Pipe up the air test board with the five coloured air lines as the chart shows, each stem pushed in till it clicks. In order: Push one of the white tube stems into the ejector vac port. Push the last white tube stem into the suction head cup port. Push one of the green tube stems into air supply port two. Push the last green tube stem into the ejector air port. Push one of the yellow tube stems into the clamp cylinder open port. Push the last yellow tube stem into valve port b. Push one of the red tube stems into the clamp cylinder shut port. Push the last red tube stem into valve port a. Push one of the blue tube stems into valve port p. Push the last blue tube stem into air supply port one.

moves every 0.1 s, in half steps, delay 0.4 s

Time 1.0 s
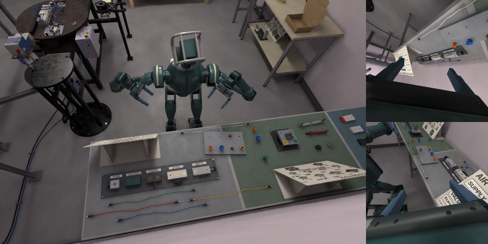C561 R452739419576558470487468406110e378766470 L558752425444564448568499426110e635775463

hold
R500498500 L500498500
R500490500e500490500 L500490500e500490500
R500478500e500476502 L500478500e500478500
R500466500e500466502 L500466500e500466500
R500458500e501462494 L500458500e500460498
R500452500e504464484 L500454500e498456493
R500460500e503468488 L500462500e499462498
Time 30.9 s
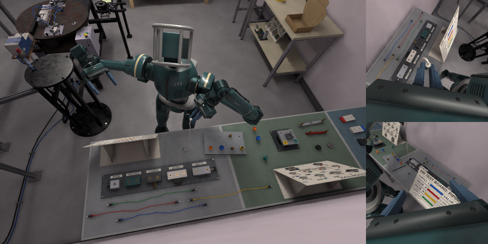C561 R404688398557558441450468420110e358715474 L514692357448582476458500591012e596701370

L442532500
L425542494
L422546488e461500468
L426546481
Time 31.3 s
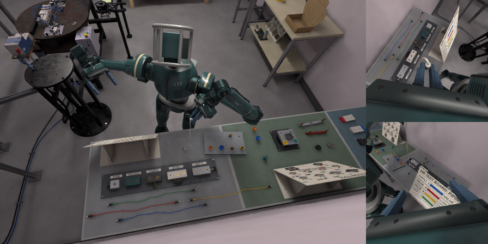C561 R404688398557558441450468420110e358715474 L512693357448582476458500591012e595700369

L429546473
L432548465
L433550459
L435552456
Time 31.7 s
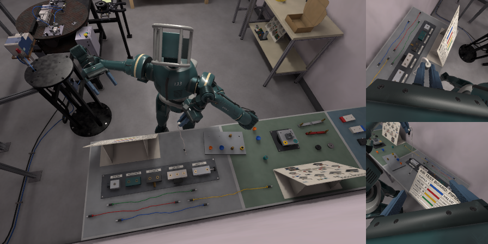C561 R404688398557558441450468420110e358715474 L498702355448582476458501591012e589700363

L439550458
L444548459498496502500
L448548461
L446552461498496504500
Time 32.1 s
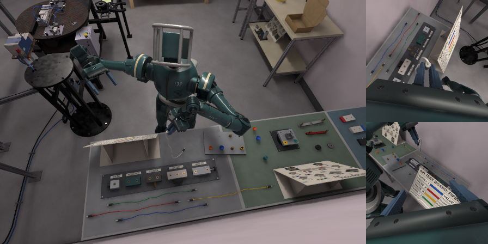C561 R404688398557558441450468420110e358715474 L481714346448582476459500591012e576705355

L446554459496494504500
L448552463496494504500
L452548465498496504500e469518491
L450550463498496504500
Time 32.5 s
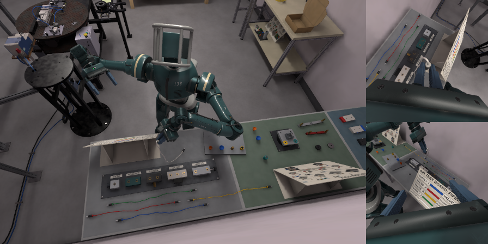C561 R404688398557558441450468420110e358715474 L469725338447581475457500590012e568710351

L446554459496494504500
L446554461496494504500
L452548465496496504500
L452548463496496504500
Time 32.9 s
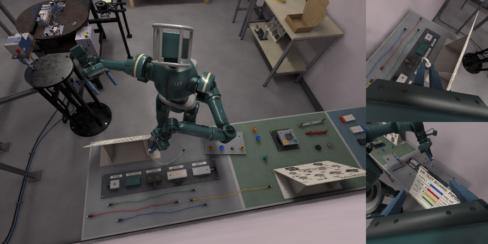C561 R404688398557558441450468420110e358715474 L459734331446579472454500589012e562713349

L448550461496494504500
L448552461
L450552463498496504500
L450550463496494504500
